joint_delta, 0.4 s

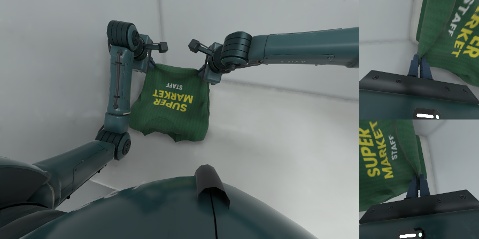R joints 108 22 -108 97 -120 48 -1, 591 11 1014, 68 33 -65, 71 -8 70, 7. L joints 46 4 -5 102 4 -101 91, 614 221 1017, 72 0 -69, -69 8 -72, 7. Torso joints 348. Base. Head 10 48. Camera 107 14 1274, 66 12 -74, 17 -98 0

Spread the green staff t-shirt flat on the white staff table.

R514500503498521503488499 L517500500497502486501499 T488 B500500500
